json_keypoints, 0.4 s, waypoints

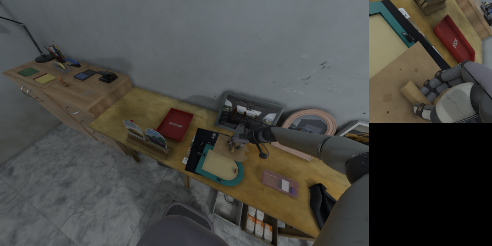R 511 -72 77, 0 1 -100, -1 100 1, 9, tips 13 27 104, 19 49 105, 6 49 105, -8 36 47. Base. Head 25 51. Camera 120 31 672, 56 27 -78, 43 -90 0
{"arm": {"points": [511.6, -73.8, 197.2, 511.3, -86.6, 77.1, 511.2, -57.6, 77.5], "thumb": [12.9, 27.3, 104.1], "index": [19.4, 49.0, 105.1], "middle": [5.7, 48.8, 104.8], "ring": [-8.4, 36.0, 46.5]}, "base": [0.0, 0.0, 0.000], "head": [0.444, 0.898]}

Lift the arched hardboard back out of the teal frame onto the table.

{"arm": {"points": [580.6, -91.4, 157.5, 581.0, -99.1, 37.3, 580.9, -79.1, 37.7], "thumb": [14.4, 43.8, 98.0], "index": [18.1, 40.9, 101.9], "middle": [5.1, 41.2, 101.3], "ring": [-8.3, 35.6, 46.9]}, "base": [-0.2, -0.1, 0.000]}
